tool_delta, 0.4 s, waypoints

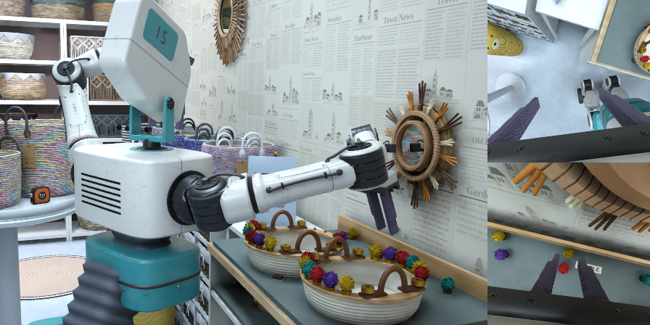R 391 364 1382, 33 93 16, 44 0 -90, 40. L -237 118 1625, 0 100 0, 70 0 -71, 128. Base. Camera 1274, 0 14 99, 100 -2 0

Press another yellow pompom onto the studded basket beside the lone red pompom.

R513497530496503510500 L500500500500500500500 B500500500
